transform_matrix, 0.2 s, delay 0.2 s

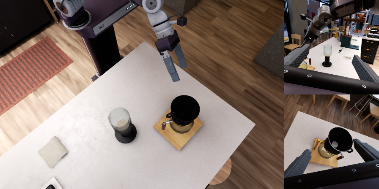R 666 -112 1208, 69 -15 -71, 30 -83 48, 110. L 363 127 1297, 37 -93 -7, -92 -36 -17, 110. Camera 877 -487 1849, -34 29 -90, 70 71 -4
right matrix: 0.655 0.302 0.692 0.666 0.543 -0.826 -0.153 -0.112 0.525 0.476 -0.705 1.208; gripper: 0.110
left matrix: -0.129 -0.920 0.371 0.363 -0.126 -0.356 -0.926 0.127 0.984 -0.166 -0.070 1.297; gripper: 0.110

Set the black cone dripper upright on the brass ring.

done
